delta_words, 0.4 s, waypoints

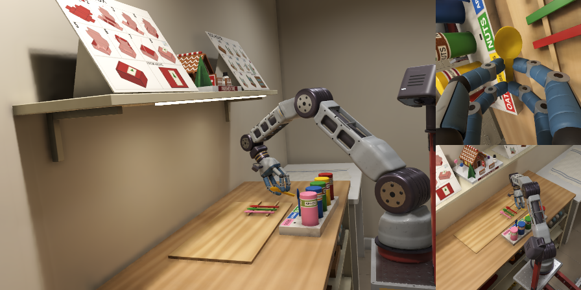R 235 381 1580, 41 78 -47, -57 63 54, 7, tips 18 -10 146, 18 13 146, -18 4 146, -18 -7 146. Base. Camera 467, -1 11 99, 100 9 0

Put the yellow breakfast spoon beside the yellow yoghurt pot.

R right 28 up 10 near 16 tipnear 20 ccw 25 tipleft 9 close 7t500510495i500485493m500486493r500513494 B500500500
